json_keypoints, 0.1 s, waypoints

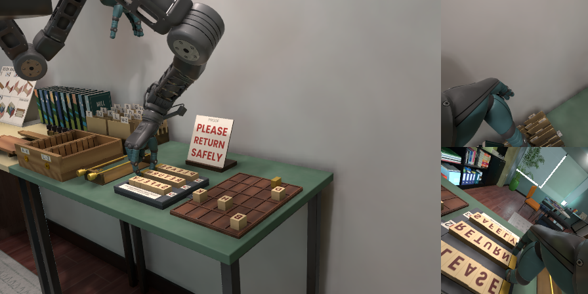R 248 -157 841, -1 0 -100, -100 0 1, 20, tips 15 22 124, 15 71 125, 6 44 66, -10 41 59. L 458 117 1211, 0 0 -100, -100 0 0, 96, tips 15 12 123, 21 -106 124, 4 -106 125, -13 -107 122. Camera -414 -1000 1235, 73 61 -31, 63 -78 -6
{"right": {"points": [249.3, -156.2, 960.6, 268.0, -156.7, 840.4, 227.6, -156.7, 840.9], "thumb": [14.6, 21.9, 123.9], "index": [15.1, 71.1, 125.4], "middle": [6.2, 43.7, 66.3], "ring": [-9.8, 41.2, 59.3]}, "left": {"points": [457.6, 116.5, 1331.1, 399.6, 116.5, 1211.1, 515.6, 116.5, 1211.1], "thumb": [15.0, 12.0, 123.1], "index": [21.1, -105.6, 124.2], "middle": [4.0, -106.2, 125.3], "ring": [-12.6, -106.9, 121.5]}}

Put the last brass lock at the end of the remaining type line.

{"right": {"points": [250.2, -160.7, 978.1, 272.0, -160.4, 858.1, 228.2, -160.7, 858.1], "thumb": [14.6, 19.9, 123.9], "index": [15.1, 73.9, 125.4], "middle": [6.2, 43.4, 73.3], "ring": [-9.8, 40.3, 64.7]}, "left": {"points": [457.4, 116.1, 1331.4, 399.4, 116.1, 1211.4, 515.4, 116.1, 1211.4]}}
